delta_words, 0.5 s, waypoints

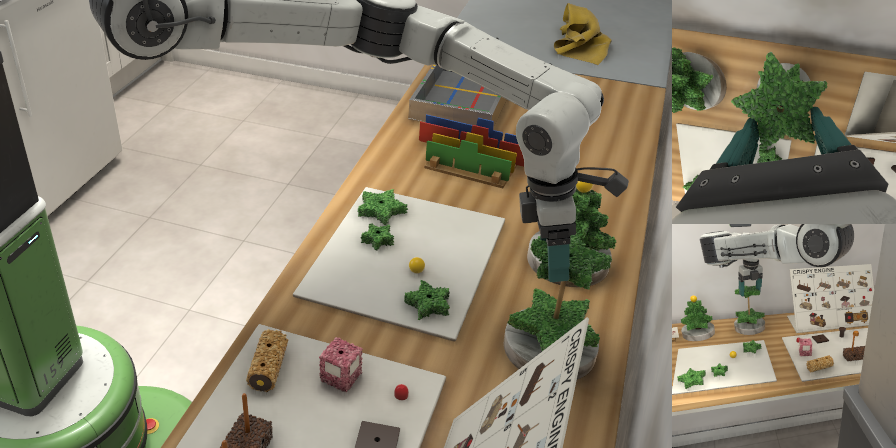R 329 776 962, 17 99 -1, -6 0 -100, 72. Base. Camera 971, 0 60 80, 100 0 0

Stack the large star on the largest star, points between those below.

R left 1 down 45 close 3 B500500500
